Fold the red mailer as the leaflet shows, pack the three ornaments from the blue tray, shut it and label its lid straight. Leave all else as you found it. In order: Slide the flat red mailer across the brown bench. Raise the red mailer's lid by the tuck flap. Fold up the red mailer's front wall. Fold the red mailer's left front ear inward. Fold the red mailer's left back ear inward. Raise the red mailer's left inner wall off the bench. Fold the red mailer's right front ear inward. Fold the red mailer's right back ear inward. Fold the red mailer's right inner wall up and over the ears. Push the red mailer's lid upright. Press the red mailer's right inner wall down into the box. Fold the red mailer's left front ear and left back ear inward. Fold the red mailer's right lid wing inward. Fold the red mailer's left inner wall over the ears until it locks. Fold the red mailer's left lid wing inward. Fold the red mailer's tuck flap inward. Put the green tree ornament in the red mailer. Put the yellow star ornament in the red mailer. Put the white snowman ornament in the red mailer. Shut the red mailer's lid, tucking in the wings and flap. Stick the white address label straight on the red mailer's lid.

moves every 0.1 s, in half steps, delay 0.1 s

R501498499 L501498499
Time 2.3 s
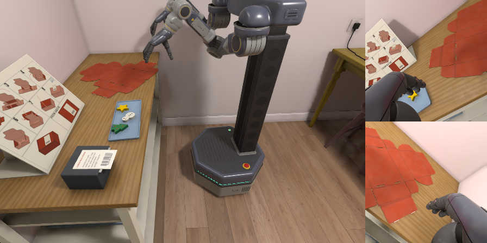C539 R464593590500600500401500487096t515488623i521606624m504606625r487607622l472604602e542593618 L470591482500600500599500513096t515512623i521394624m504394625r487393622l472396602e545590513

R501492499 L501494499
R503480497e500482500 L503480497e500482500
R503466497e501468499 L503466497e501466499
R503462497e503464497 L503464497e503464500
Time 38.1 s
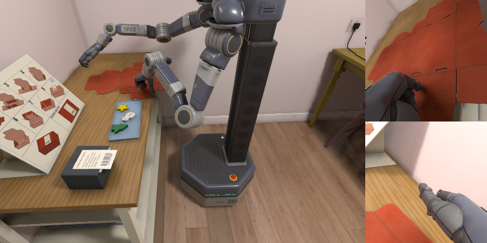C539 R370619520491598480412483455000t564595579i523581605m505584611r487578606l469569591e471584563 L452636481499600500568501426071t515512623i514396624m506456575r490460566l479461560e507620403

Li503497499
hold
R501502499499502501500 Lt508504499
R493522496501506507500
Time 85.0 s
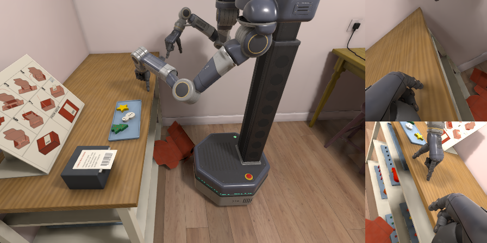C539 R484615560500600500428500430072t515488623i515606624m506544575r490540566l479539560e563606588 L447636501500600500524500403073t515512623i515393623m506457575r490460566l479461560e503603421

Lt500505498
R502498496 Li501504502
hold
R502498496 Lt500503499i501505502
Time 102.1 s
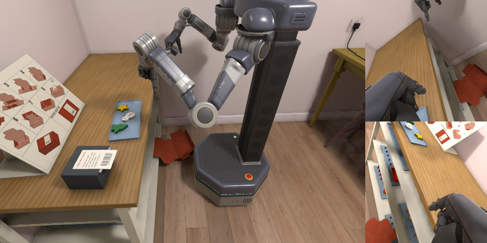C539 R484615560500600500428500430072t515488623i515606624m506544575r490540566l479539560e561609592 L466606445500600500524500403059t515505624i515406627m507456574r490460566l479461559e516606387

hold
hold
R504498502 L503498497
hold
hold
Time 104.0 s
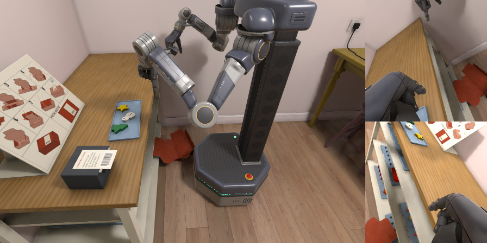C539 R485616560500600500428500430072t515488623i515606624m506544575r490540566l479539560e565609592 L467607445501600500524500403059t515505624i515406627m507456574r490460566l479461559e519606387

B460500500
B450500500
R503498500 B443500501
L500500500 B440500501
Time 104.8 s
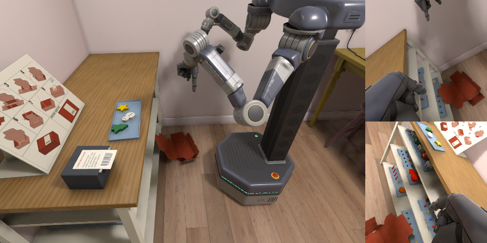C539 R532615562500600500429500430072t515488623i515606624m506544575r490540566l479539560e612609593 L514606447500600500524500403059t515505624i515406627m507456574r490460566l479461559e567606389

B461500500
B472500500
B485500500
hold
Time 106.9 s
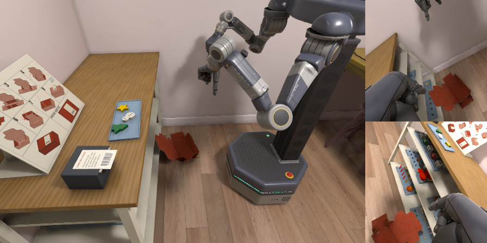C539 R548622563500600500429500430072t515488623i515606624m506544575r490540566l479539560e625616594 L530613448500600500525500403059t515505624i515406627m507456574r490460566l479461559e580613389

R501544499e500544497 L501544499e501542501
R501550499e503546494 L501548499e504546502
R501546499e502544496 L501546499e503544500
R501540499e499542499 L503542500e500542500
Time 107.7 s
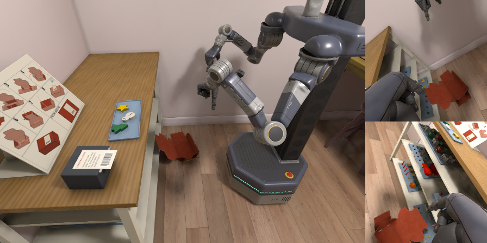C539 R548642563500600500429500430072t515488623i515606624m506544575r490540566l479539560e626635593 L530633447500600500525500403059t515505624i515406627m507456574r490460566l479461559e581632390

R501538499e499538501 L503538500e500538500
R501534499e499536501 L503536500e499536499
R503534500e499536501 L501534499e497536500
R503538500e500540500 L501538499e499540501
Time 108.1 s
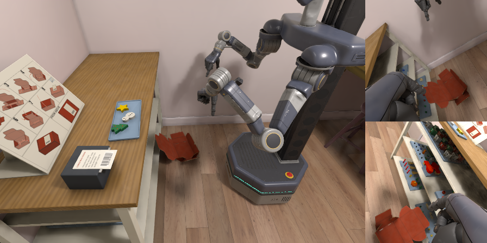C539 R548650563500600500429500430072t515488623i515606624m506544575r490540566l479539560e625643593 L530641447500600500525500403059t515505624i515406627m507456574r490460566l479461559e581640389

R501538499e499540501 L500540500e499540501
R501540499e499540499 L500542500e500540500
R501536499e499538501 L501536499e499538499
R501538499e499540501 L503538500e500540500
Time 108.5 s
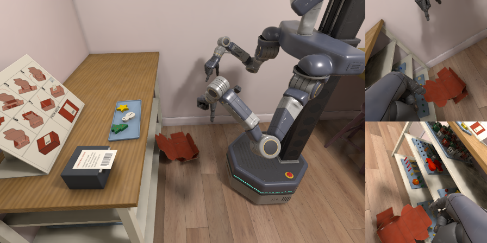C539 R548659562500600500429500430072t515488623i515606624m506544575r490540566l479539560e626652593 L530651447500600500525500403059t515505624i515406627m507456574r490460566l479461559e581649390

R500538500e499540501 L503538500e500540500
R500538500e499540501 L501538499e500540500
R503540500e500542500 L501540499e500540500
R503540500e500542500 L501540499e500542500
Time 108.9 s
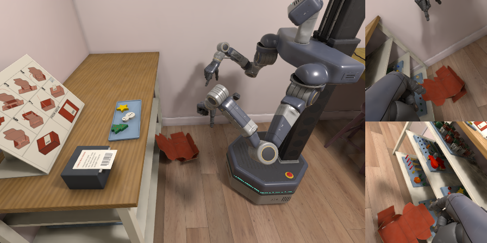C539 R548668563500600500429500430072t515488623i515606624m506544575r490540566l479539560e625661593 L530660447500600500525500403059t515505624i515406627m507456574r490460566l479461559e581658389

R501538499e499540501 L501538499e499540501
R501540499e500540500 L500540500e500540500
R501540499e500540500 L501540501e500540500
R500538500e499538501 L503538500e500540500
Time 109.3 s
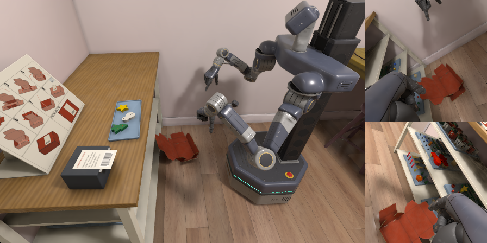C539 R548678562500600500429500430072t515488623i515606624m506544575r490540566l479539560e626671593 L530669448500600500525500403059t515505624i515406627m507456574r490460566l479461559e581667390

R500538500e499540501 L501538499e500540500
R501540499e499542499 L501540499e500542500
R501538499e499540501 L501538499e500540500
R503538500e499538501 L501538499e500538500
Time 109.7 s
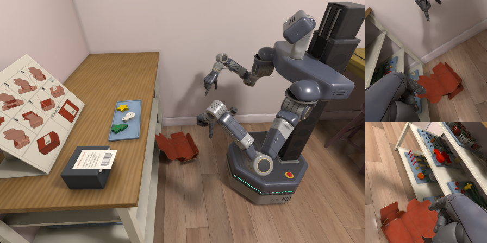C539 R548687562500600500429500430072t515488623i515606624m506544575r490540566l479539560e625680593 L530678447500600500525500403059t515505624i515406627m507456574r490460566l479461559e581676390

R501538501e500540500 L500538500e500540500
R500538500e499540501 L500538500e500540500
R501540499e499540501 L503540500e500540500
R501540499e500540500 L503542500e500542500
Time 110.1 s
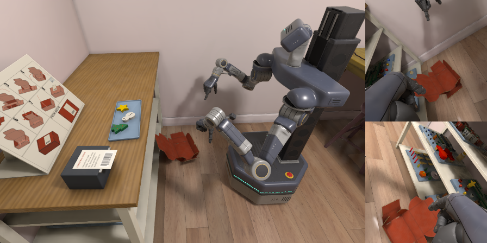C539 R548696563500600500429500430072t515488623i515606624m506544575r490540566l479539560e625688593 L530687447500600500525500403059t515505624i515406627m507456574r490460566l479461559e581685389

R501538499e500540500 L501540499e500540500
R500536500e499538501 L500536500e499538501
R500536500e499538501 L500536500e499538501
R501538499e500540500 L501538499e500538500
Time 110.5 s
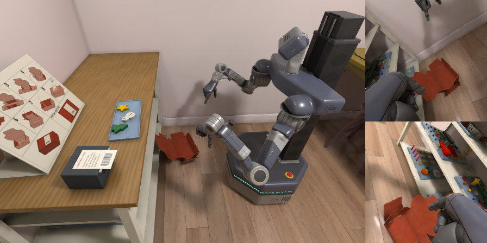C539 R547704563500600500429500430072t515488623i515606624m506544575r490540566l479539560e625697593 L530695448500600500525500403059t515505624i515406627m507456574r490460566l479461559e581694390

R503538500e500540500 L501538499e500540500
R503536500e499538501 L501536499e497538500
R500530500e496534507 L503530500e496534498
R500522500e494528506 L501522501e496528498
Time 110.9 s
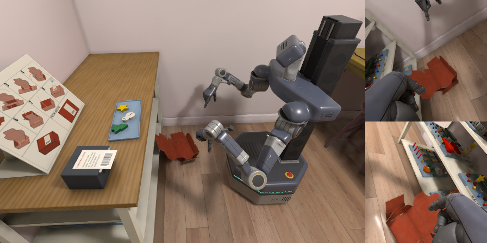C539 R548712563500600500429500430072t515488623i515606624m506544575r490540566l479539560e625706594 L530703447500600500525500403059t515505624i515406627m507456574r490460566l479461559e580703389

R501516499e497520503 L500516500e497518500
R501510499e500512500 L501512499e500512500
L501506499
hold
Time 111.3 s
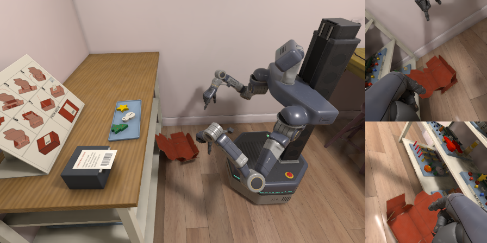C539 R548715562500600500429500430072t515488623i515606624m506544575r490540566l479539560e625708594 L530706447500600500525500403059t515505624i515406627m507456574r490460566l479461559e580705389

hold
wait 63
Ri501500500m500500502
Ri503500500m499502517
Ri506500500m499518538
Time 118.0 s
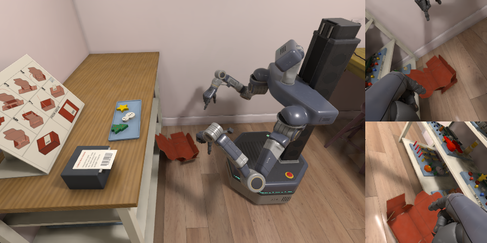C539 R548715562500600500429500430071t515488623i517605624m506543580r490540566l479539560e625709594 L530706447500600500525500403059t515505624i515406627m507456574r490460566l479461559e580706389

Ri507500500m500550545
Rm501554531
Rm501537511
Rm501520500
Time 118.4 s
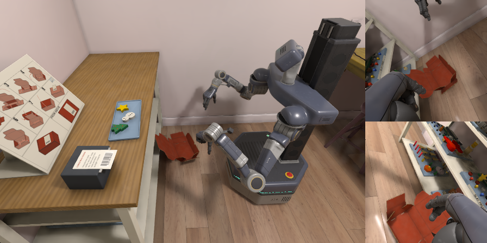C539 R548715562500600500429500430096t515488623i524605624m506597626r490540566l479539560e625709594 L530706447500600500525500403059t515505624i515406627m507456574r490460566l479461559e580706389

hold
hold
hold
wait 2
R497504500t500502501i500499501m500499500
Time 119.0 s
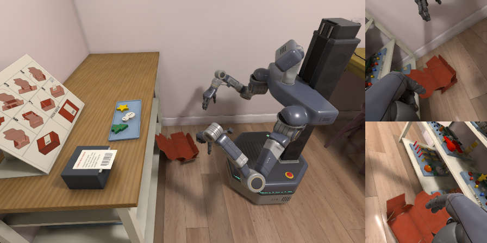C539 R548715562500600500429500430096t515488623i524605624m506606625r490540566l479539560e625709594 L530706447500600500525500403059t515505624i515406627m507456574r490460566l479461559e580706389

R480532505499502501500t500514501i500486501m500490500
R462560509496506504500t500516501i500484501m500488500
R449578510496506507500t500512501i500488500m500488500
R443588513496506507500i500489500m500488500e496534467
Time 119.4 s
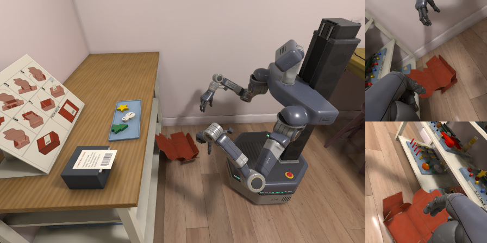C539 R540727564498600497427496432075t515502626i524590625m506594625r490540566l479539560e624714589 L530706447500600500525500403059t515505624i515406627m507456574r490460566l479461559e580706389

R442592514496508507500i500494500m500488500e494528470
R442590514496508507500t500501498i500495500m500494500e488528470
R445590512496508507500t500506499i500497500m500495500e485526470
R450592509497510508500t500509499m500497500e488524470
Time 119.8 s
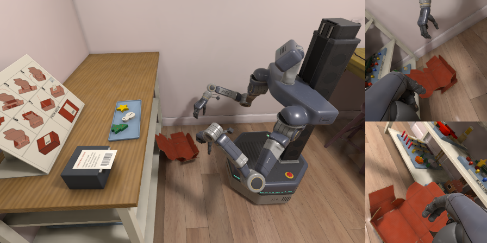C539 R527748567493600494423491437062t515506625i524583625m506584625r490540566l479539560e621720582 L530706447500600500525500403059t515505624i515406627m507456574r490460566l479461559e580706389

R469594502498514507500t500505500i500495500m500495500r500500499l500500499e501530460
R487594495498518504500i500499500m500499500r499500500e512536447
R497594489498520504500t500505500i500497500m500497500r500500499e518536438
R502594487498520504500t500502500i500501500m500501500r500500501e518532435
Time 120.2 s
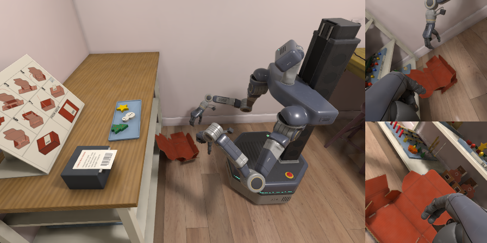C539 R522769566489599493416487447053t515512625i524579625m506580625r490540566l479539559e623727572 L530706447500600500525500403059t515505624i515406627m507456574r490460566l479461559e580706389

R503594486500520503500e514528437
R503594486500520503500i500502500l500500501e510524441
R502596487500520503500e504520446
R502592487500518503500r500500499e500514456
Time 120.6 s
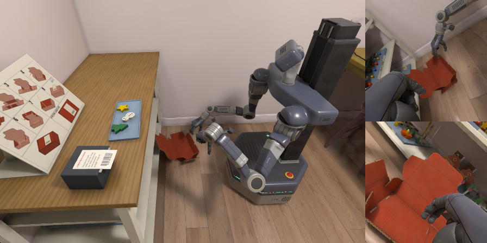C539 R523791563486599494409485461052t515513625i524581625m506581625r490540567l478539560e625733559 L530706447500600500525500403059t515505624i515406627m507456574r490460566l479461559e580706389

R503574489500516503500e498508469
R502552493500512503500
R502528496
hold
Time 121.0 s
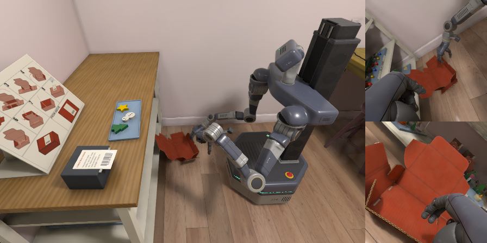C539 R523803561484599495407483469052t515513625i524581625m506581625r490540566l478539560e625734554 L530706447500600500525500403059t515505624i515406627m507456574r490460566l479461559e580705389

hold
hold
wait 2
R499498501
R496498501
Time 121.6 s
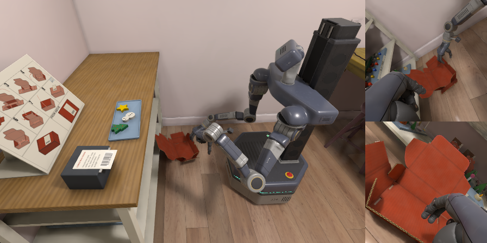C539 R523803561484599495407483468052t515513625i524581625m506581625r490540566l478539560e624734554 L530706447500600500525500403059t515505624i515406627m507456574r490460566l479461559e580705389

hold
R500498500
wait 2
R496514498t500505500i500495500m500495500
R490532496
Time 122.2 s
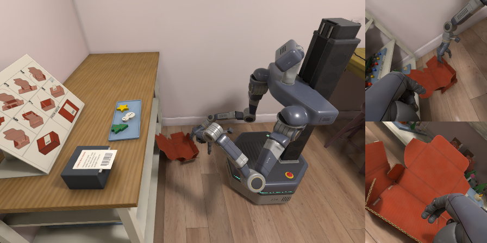C539 R522804561484599495407483469052t515513625i524581625m506581625r490540566l478539560e624734556 L530706447500600500525500403059t515505624i515406627m507456574r490460566l479461559e580705389

R486542494t500505500i500495500m500495500
R485544495t500504500i500495500m500495500
R485544495t499504500i500495500m500495500
R486542497t499504500i500495500m500495500
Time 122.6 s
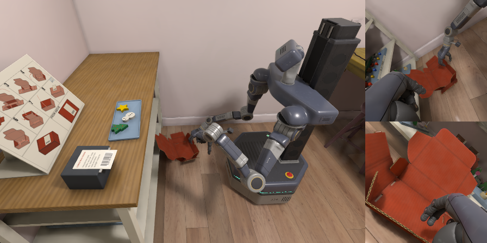C539 R519813560484599495407484468039t516520625i524573625m506574625r490540566l478539560e616732560 L530706447500600500525500403059t515505624i515406627m507456574r490460566l479461559e580705389

R489530497t500505500i500495500m500495500
R493518498t500505500i500495500m500495500
R499508499500502500500t500505500i500495500m500495500
Rt500505500i500495500m500495500
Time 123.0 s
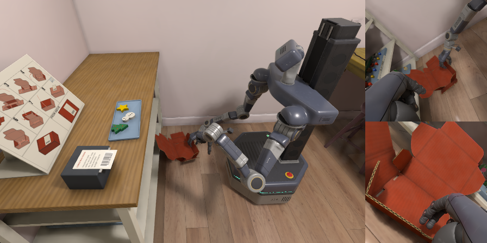C539 R517820559484599495407484469027t515525625i524567625m506567625r490540566l478539560e612732561 L530706447500600500525500403059t515505624i515406627m507456574r490460566l479461559e580705389

Rt500505500i500495500m500495500
Rt500505500i500495500m500495500
Rt500505500i500495500m500495500
Rt500505500i500494500m500495500
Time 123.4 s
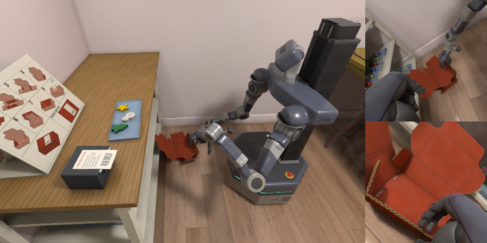C539 R517820559484599495406484469015t515531625i524561626m506561625r490540566l478539560e612732561 L530706447500600500525500403059t515505624i515406627m507456574r490460566l479461559e580705389

Rt500505500i500494500m500495500
Rt500506500i500494500m500495500
Rt500506500i500494500m500495500
Rt500506500i500498500m500495500
